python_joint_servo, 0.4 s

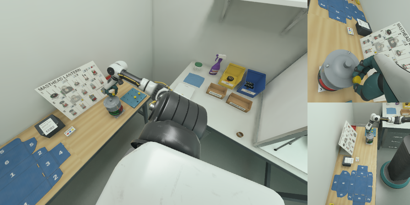R joints 16 45 88 68 -77 -41, 478 -430 971, -1 -1 -100, 77 64 -1, 10, tips 12 35 123, 26 59 124, 6 61 124, -9 40 61, -21 40 55. Torso joints 460. Base. Head -69 54. Camera 19 -77 1553, 21 -54 -81, -93 -37 0
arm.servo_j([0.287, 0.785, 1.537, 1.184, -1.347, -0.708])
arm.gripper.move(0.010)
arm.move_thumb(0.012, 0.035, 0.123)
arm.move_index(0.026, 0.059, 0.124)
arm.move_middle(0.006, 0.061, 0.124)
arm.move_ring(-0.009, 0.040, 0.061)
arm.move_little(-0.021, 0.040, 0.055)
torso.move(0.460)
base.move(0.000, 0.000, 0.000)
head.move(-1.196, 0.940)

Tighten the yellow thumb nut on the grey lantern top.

arm.servo_j([0.115, 0.671, 1.790, 0.552, -1.225, 0.233])
arm.gripper.move(0.000)
arm.move_thumb(0.022, 0.066, 0.109)
arm.move_index(0.021, 0.045, 0.119)
arm.move_middle(0.006, 0.046, 0.117)
arm.move_ring(-0.010, 0.041, 0.057)
arm.move_little(-0.021, 0.040, 0.053)
head.move(-1.195, 0.940)
